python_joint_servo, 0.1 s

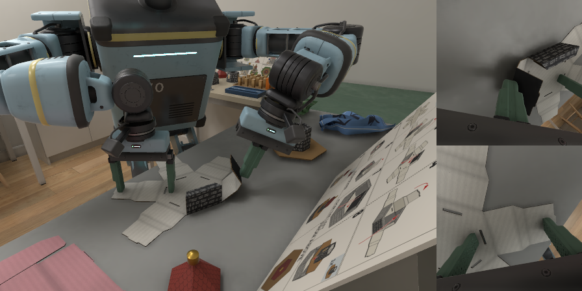R joints 119 35 -94 120 -96 87 -73, 423 -121 15, -1 -2 -100, -39 -92 2, 99. L joints 124 33 -96 97 108 -70 36, 508 76 53, -14 -36 -92, -37 -85 38, 0. Torso joints 315. Base. Camera 919 -150 337, -84 33 -44, 38 93 -1
right.servo_j([2.074, 0.615, -1.635, 2.086, -1.669, 1.525, -1.268])
right.gripper.move(0.099)
left.servo_j([2.168, 0.581, -1.668, 1.685, 1.889, -1.230, 0.629])
left.gripper.move(0.000)
torso.move(0.315)
base.move(0.000, 0.000, 0.000)

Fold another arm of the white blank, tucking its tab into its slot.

right.servo_j([2.066, 0.598, -1.651, 2.066, -1.672, 1.536, -1.264])
right.gripper.move(0.100)
left.servo_j([2.146, 0.566, -1.645, 1.682, 1.930, -1.196, 0.627])
